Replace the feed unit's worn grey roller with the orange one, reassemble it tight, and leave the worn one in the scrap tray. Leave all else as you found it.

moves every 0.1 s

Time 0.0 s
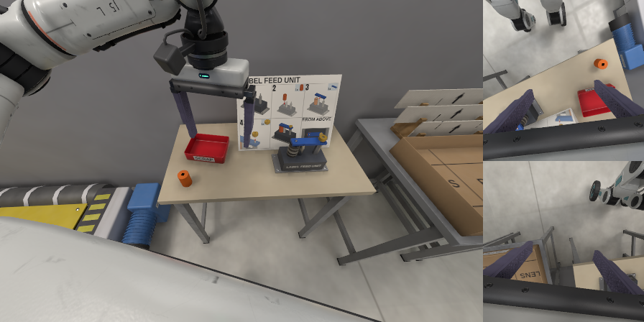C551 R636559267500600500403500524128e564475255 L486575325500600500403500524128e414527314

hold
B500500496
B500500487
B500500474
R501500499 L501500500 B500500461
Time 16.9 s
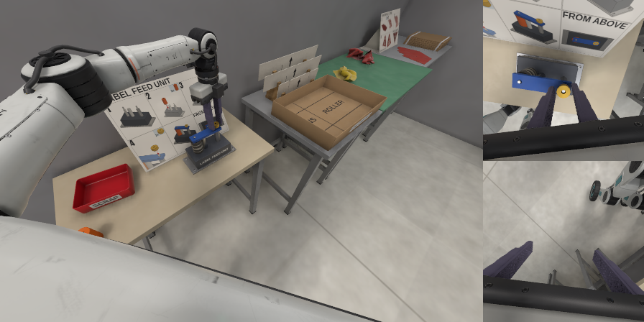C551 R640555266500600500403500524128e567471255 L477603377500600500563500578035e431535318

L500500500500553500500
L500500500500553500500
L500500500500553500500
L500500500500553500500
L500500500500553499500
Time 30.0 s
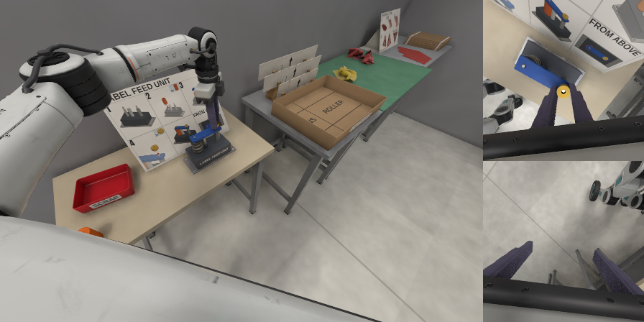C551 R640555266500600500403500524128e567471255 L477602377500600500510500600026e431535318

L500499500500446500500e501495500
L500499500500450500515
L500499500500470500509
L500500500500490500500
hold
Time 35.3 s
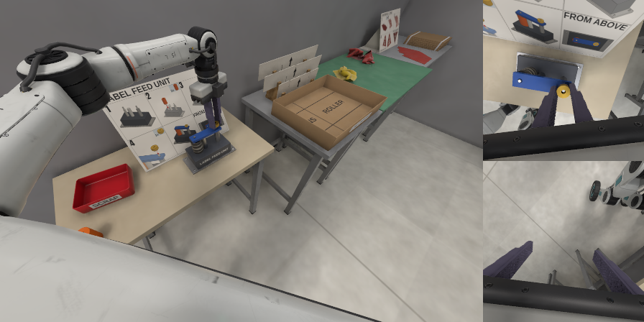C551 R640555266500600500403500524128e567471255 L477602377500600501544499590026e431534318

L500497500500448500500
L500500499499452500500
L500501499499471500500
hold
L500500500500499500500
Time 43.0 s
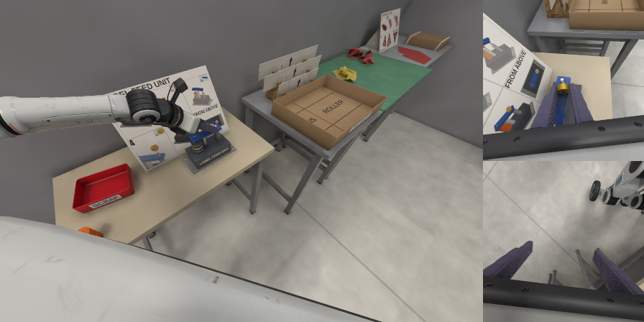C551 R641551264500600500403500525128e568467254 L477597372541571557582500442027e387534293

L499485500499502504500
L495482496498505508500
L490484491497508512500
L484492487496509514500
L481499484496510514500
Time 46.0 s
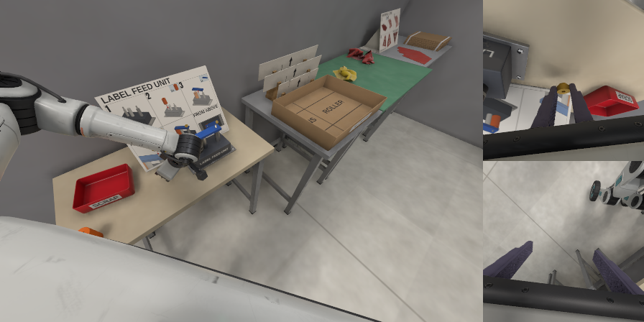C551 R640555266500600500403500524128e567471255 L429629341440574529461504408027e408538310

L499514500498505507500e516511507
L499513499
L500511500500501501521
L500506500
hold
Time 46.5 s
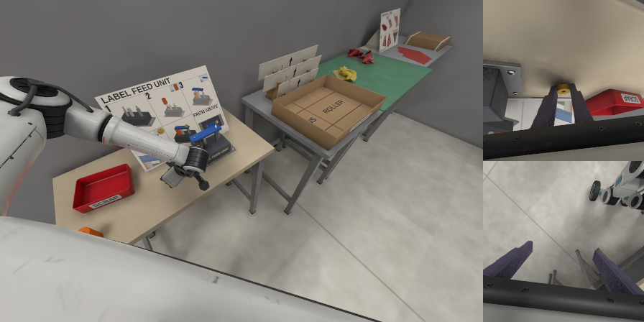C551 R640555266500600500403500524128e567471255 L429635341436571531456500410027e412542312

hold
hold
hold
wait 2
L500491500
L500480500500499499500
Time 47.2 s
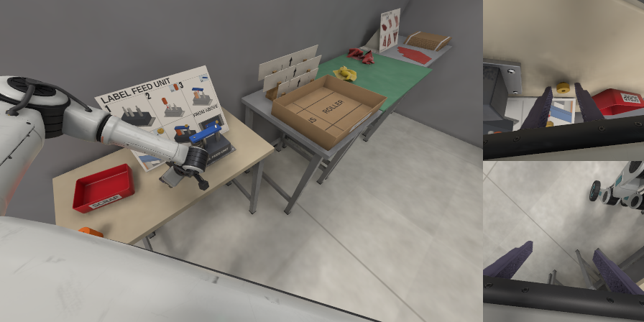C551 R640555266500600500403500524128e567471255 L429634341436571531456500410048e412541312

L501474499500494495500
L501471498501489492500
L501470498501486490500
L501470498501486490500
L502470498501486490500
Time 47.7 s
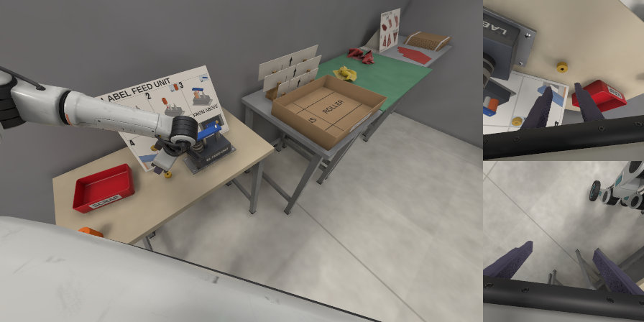C551 R640555266500600500403500524128e567471255 L429617340443580520475507403048e402533307

L503470498501486490500
L504471500501486490500
L507472503501486490500
L511474508501487490500
L516478512501487490500
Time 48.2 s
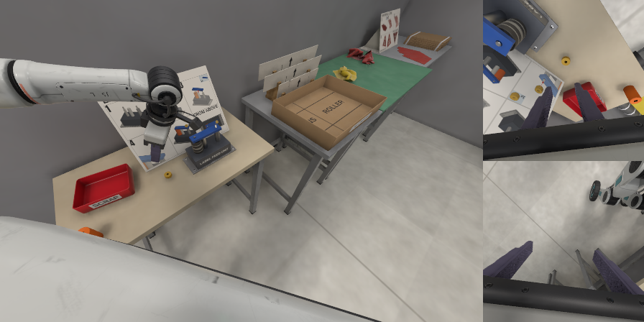C551 R640555266500600500403500524128e567471255 L433601341457590509503511401048e396527302

L521484516501486490500e510491506
L524491519501486490500
L525496521501487490500
L526500520501487490500
L526502521502487490500
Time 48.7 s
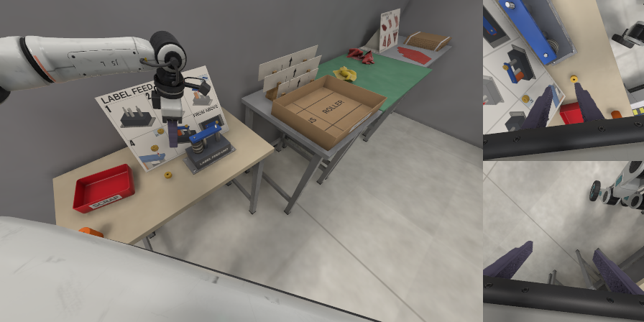C551 R640555266500600500403500524128e567471255 L446597352473596501531509405048e404525307

L526502521502487490500
L527501521502487490500
L526502522502486490500
L526502522502486489500
L525505520502488490500
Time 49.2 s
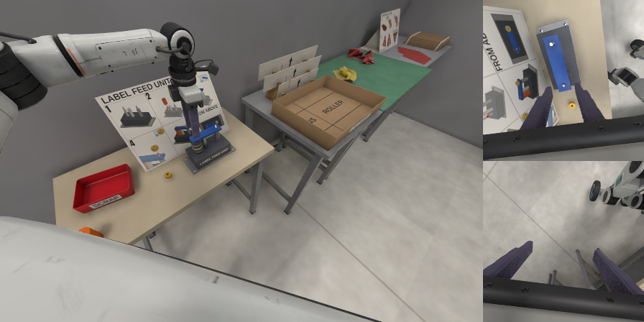C551 R640555266500600500403500524128e567471255 L461598364493600499557503418048e412528312

L518511515501492493500
L510517508501496496500
L504518504
L501517501
L500510500
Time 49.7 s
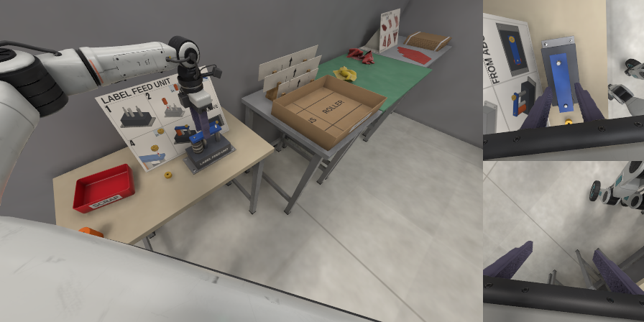C551 R640555266500600500403500524128e567471255 L466606368500600500563500422048e415533314

L500503500500500500500
L499500500
hold
L500500500500500500460
L500500500500500500460
L500500500500500500460
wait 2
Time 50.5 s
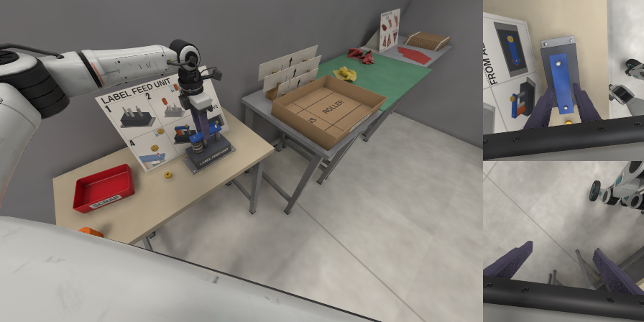C551 R640555266500600500403500524128e567471255 L466607368500600500563500422032e415533314

L500500500500500500469
L500498500
L500492500
L500483500
L499478499
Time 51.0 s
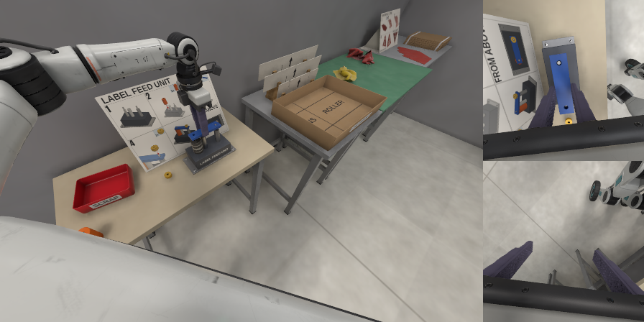C551 R640555266500600500403500524128e567471255 L466602368500600500563500422031e415531313

L498476497
L492481488
L485488477e476491488
L478495467
L473500459
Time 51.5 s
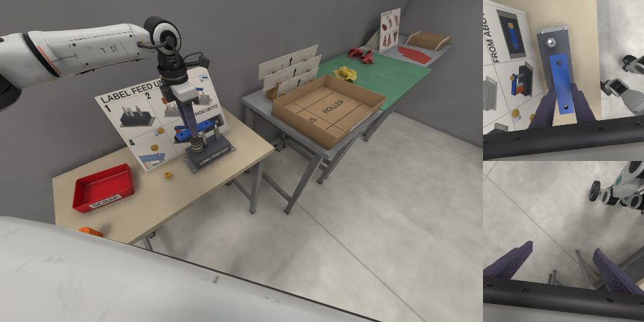C551 R641550264500600500403500525128e568467254 L461590356500600501562501422031e406522308

L471503456
L470504455
L470505455
L471507456
L474517461
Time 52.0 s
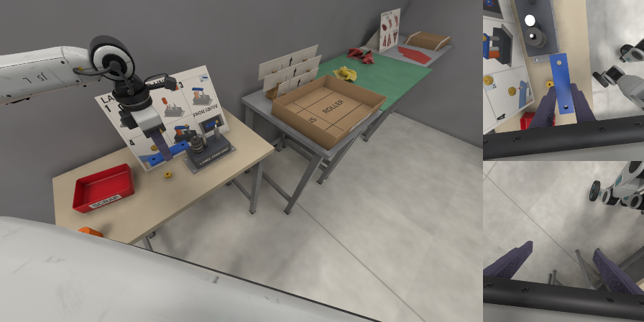C551 R641550264500600500403500525128e569467254 L445593332500600501562501422031e385526290

L478529467
L486541479
L494549490e497509495
L498552497e502507504
L499550500e505508507
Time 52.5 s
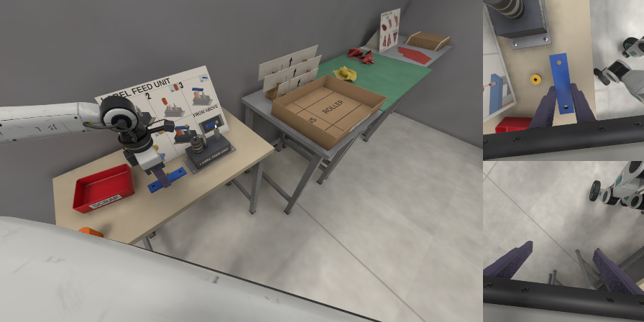C551 R640555266500600500403500524128e567471255 L437620324500600499563500422031e378536282

L500542500
L500532500
L500521500
L500513500501500500521
L500506500
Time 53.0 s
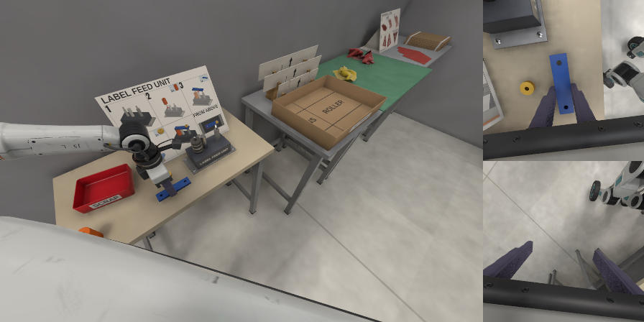C551 R640555266500600500403500524128e567471255 L437637324500600500563500422031e380540285

L500501500500500500500
L500500500
hold
hold
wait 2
L500489500
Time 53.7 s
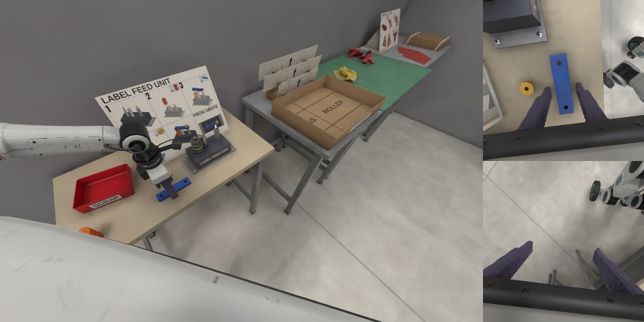C551 R640555266500600500403500524128e567471255 L437637324500600500563500422052e380540285

L500476500
L500462500
L500452500
L501448502
L503448505499500500510
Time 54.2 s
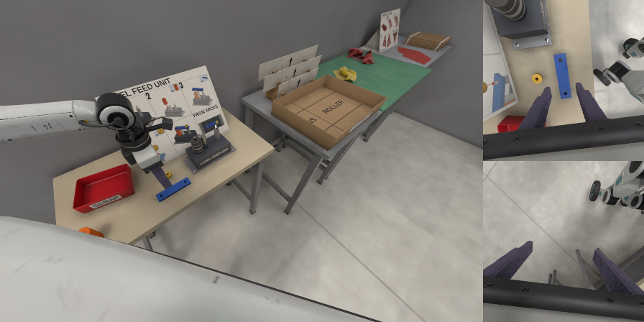C551 R640555266500600500403500524128e567471255 L437616325500600501563500422052e377536281

L509453515e509485512
L516462528e517485525
L522475539e526488534
L525489544e532491537
L527496547e536493536
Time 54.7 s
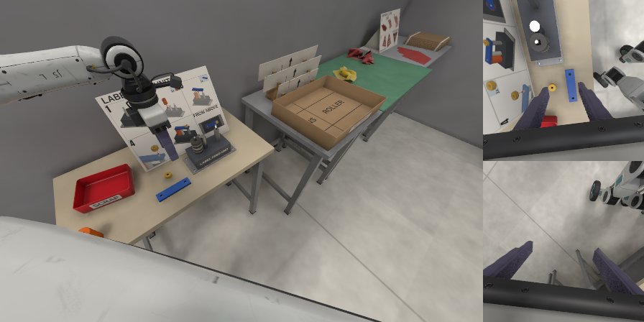C551 R640555266500600500403500524128e567472255 L446598341500600499563499422062e388530295

L527498547501500500500
L525500543
L521503536
L513509523
L505514512
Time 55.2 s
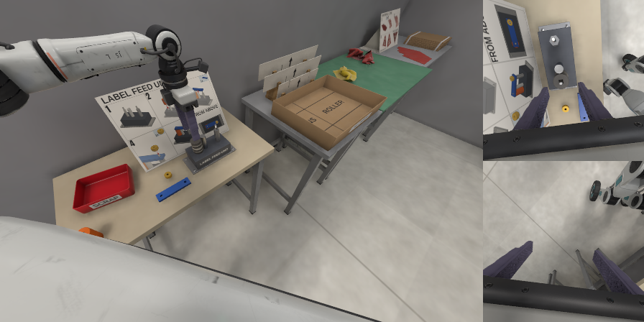C551 R640555266500600500403500524128e567471255 L458599361500600499563499422062e405529308

L501510505
L500504501
hold
hold
L500508500500500500497
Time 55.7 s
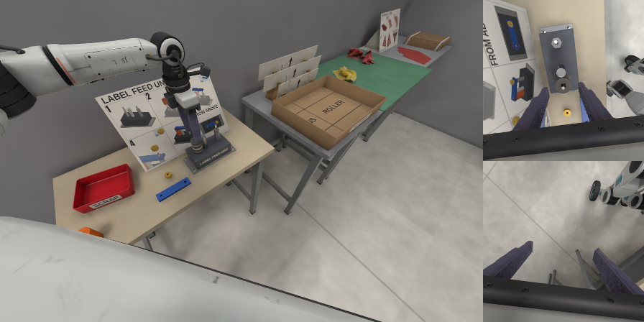C551 R640555266500600500403500524128e567471255 L459602362500600500563500422062e406530309

L500516501500500500497
L500522501
L500524500
L500521500
L500517500
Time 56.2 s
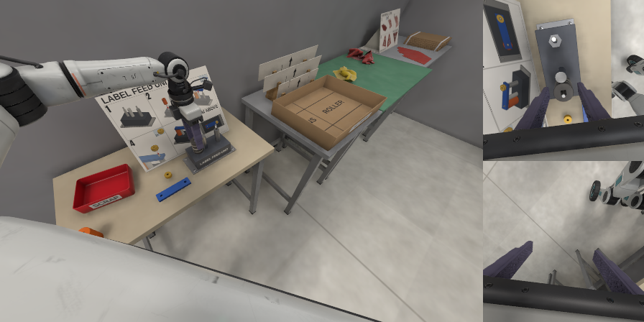C551 R640555266500600500403500524128e567471255 L459613362500600500563500422059e407535310

L500509500
hold
L500500500
L500500500500500500460
L500500500500500500460
L500500500500500500460
hold
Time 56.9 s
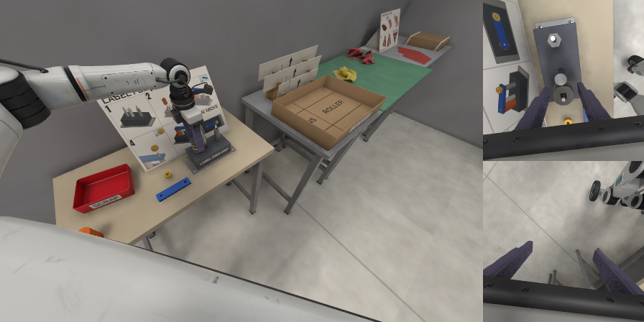C551 R640555266500600500403500524128e567471255 L459615362500600500563500422059e407536310

hold
L499500500500500500460
L500500500500500500490
L500500500500500500490
L500500500500500500490
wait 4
L500490500
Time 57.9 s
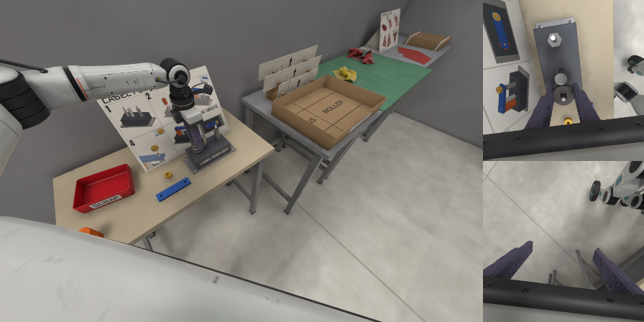C551 R640555266500600500403500524128e567471255 L459615362500600500563500422039e407536310

L500479500
L500470500
L500465500e499483498
L500463500
L499464499500501501500
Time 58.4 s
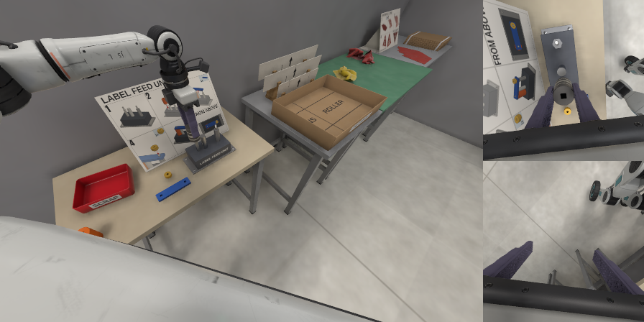C551 R641551264500600500403500525128e568467254 L461592362500600500562500422039e408524309

L492469496
L484477493500502500500
L472490488500503499500
L462501483499503500500
L456508481499503500500
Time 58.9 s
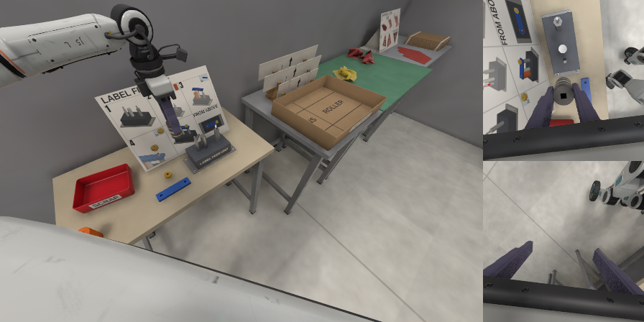C551 R640555266500600500403500524128e567471255 L444590356500600500559500419039e396526302

L454510480
L454510479500502500500
L454510479500503500500
L454510480499503501500
L454510480499502501500
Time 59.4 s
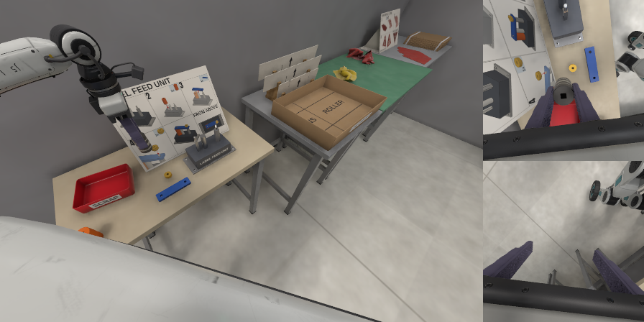C551 R640555266500600500403500524128e567471255 L419596345500600500555500417039e379532283

L454510479499502500500
L454510479500503500500
L454510480
L454510480500502501500
L453511480499503501500
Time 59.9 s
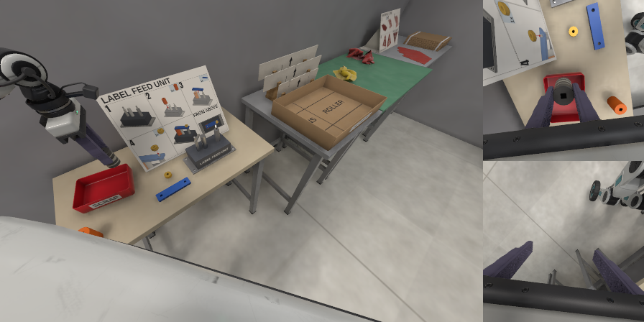C551 R640555266500600500403500524128e567471255 L393602333500600501551500414039e369536263

L455513480499503500500
L464519483500502500500e496507475
L473526488500502501500e498506483
L485525494500502501500e499502492
L495520498500502500500e500500498
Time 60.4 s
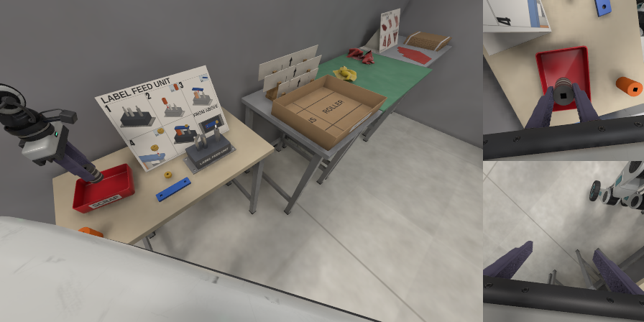C551 R641550264500600500403500525128e569467254 L380608327500600500547500412039e368534253

L499512499
hold
hold
hold
L502508499
L503518497
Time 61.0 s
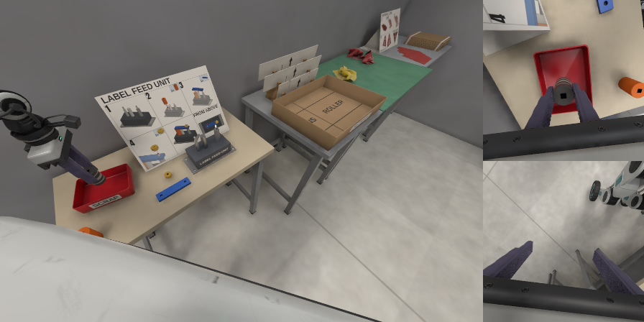C551 R640555266500600500403500524128e567471255 L378617326500600500547500412039e367539252

L502524498
L501524500
L500520500
L499514499500500500523
L500506500
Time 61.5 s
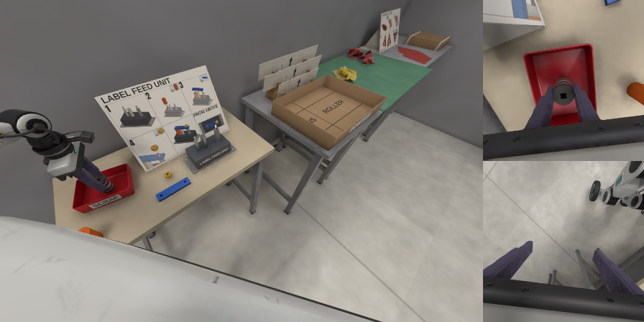C551 R641551264500600500403500525128e569467254 L380624326500600500546500411039e369534255

hold
L500500500
hold
hold
hold
hold
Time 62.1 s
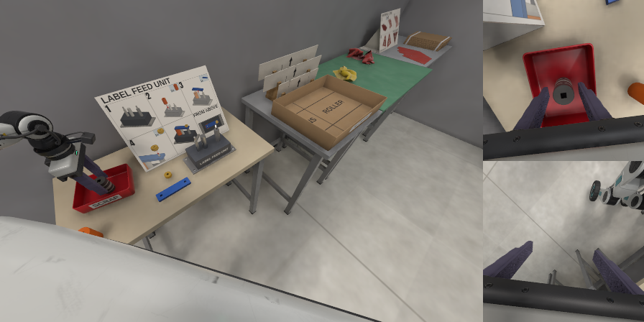C551 R640555266500600500403500524128e567471255 L378629325500600500547500412062e367538254

L500491500
L500480500500501500506
L501469499
L501463497500501500500
L503467490500503500500e499505485
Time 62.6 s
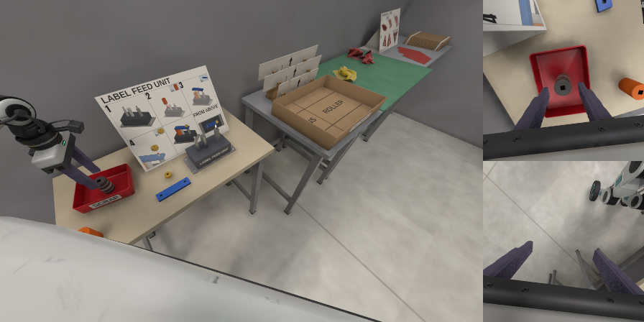C551 R640555266500600500403500524128e567471255 L379616325500600500545500411067e367538251

L505477479500504500500
L508488467500504500500
L511497458499504500500
L512501454499503500500
L513502454499503500500e505507456
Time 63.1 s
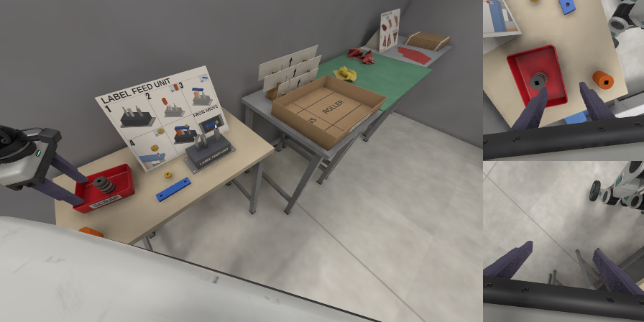C551 R640555266500600500403500524128e567471255 L383610306499600501539501408068e367542232

L513502453499504499500e509508456
L512502455499504499500e512506457
L510506462499504499500
L508511470499504499500
L505514482499504500500
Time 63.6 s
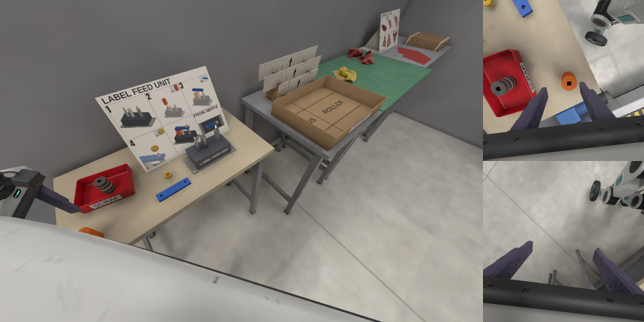C551 R640556266500600500403500524128e567472255 L389613284500600500532500405068e373544210

L502514493500503500500
L500509498
hold
L500501500
hold
